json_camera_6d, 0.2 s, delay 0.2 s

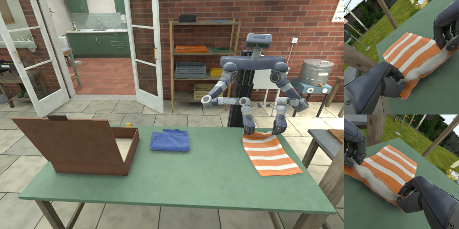R 592 134 1425, 13 82 56, 6 56 -83, 1, tips 17 44 122, 21 61 126, 4 58 125, -13 53 122, -28 54 110. L 772 133 1420, -8 81 58, 18 -56 81, 0, tips 18 -47 121, 21 -61 126, 4 -58 126, -12 -52 122, -27 -54 109. Base. Camera 1744, -2 -85 -52
{"right": {"position": [0.592, 0.134, 1.425], "rotation": [0.990, -0.139, -0.022, 0.060, 0.560, -0.826], "gripper": 0.001, "thumb": [0.017, 0.044, 0.122], "index": [0.021, 0.061, 0.126], "middle": [0.004, 0.058, 0.125], "ring": [-0.013, 0.053, 0.122], "little": [-0.028, 0.054, 0.110]}, "left": {"position": [0.772, 0.133, 1.420], "rotation": [-0.981, -0.167, 0.100, 0.178, -0.559, 0.810], "gripper": 0.000, "thumb": [0.018, -0.047, 0.121], "index": [0.021, -0.061, 0.126], "middle": [0.004, -0.058, 0.126], "ring": [-0.012, -0.052, 0.122], "little": [-0.027, -0.054, 0.109]}, "base": [0.000, 0.000, 0.000]}

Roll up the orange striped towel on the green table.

{"right": {"position": [0.594, 0.121, 1.454], "rotation": [0.991, -0.132, -0.012, 0.060, 0.526, -0.848], "gripper": 0.000, "thumb": [0.019, 0.066, 0.111], "index": [0.020, 0.042, 0.119], "middle": [0.004, 0.049, 0.122], "ring": [-0.013, 0.053, 0.122], "little": [-0.028, 0.054, 0.110]}, "left": {"position": [0.774, 0.122, 1.446], "rotation": [-0.981, -0.165, 0.106, 0.178, -0.526, 0.832], "gripper": 0.000, "thumb": [0.019, -0.066, 0.110], "index": [0.020, -0.041, 0.119], "middle": [0.004, -0.050, 0.121], "ring": [-0.012, -0.053, 0.122], "little": [-0.028, -0.055, 0.109]}, "base": [0.000, 0.000, 0.000]}
